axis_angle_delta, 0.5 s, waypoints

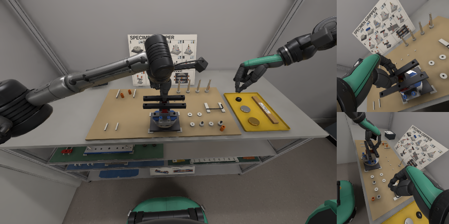R 476 -288 203, -23 24 -94, 71 71 1, 0, tips 10 45 123, 21 48 124, 6 44 69, -10 41 61, -21 40 55. L 496 -8 164, 0 2 -100, -100 -2 0, 11, tips 15 -34 124, 24 -60 125, 6 -59 125, -10 -43 56, -22 -42 51. Base. Head -3 40. Camera 146 -5 457, 67 -4 -74, -5 -100 1

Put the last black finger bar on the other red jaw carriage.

right position: 0.0 0.0 0.0; gripper: 0.0; thumb: 0.2 0.0 0.0; index: 0.0 0.0 0.0; middle: 0.0 0.0 0.1; ring: 0.0 0.0 0.0; little: 0.1 -0.1 0.1
left position: 0.1 0.0 -0.9; rotation: 0.03 0.46 -0.89 1.1; gripper: 0.0; thumb: 0.2 -1.8 -0.6; index: -0.1 0.7 -0.2; middle: 0.0 1.0 -0.5; ring: 0.0 0.0 0.0; little: 0.1 0.1 0.0
base: 0.0 0.0 0.0
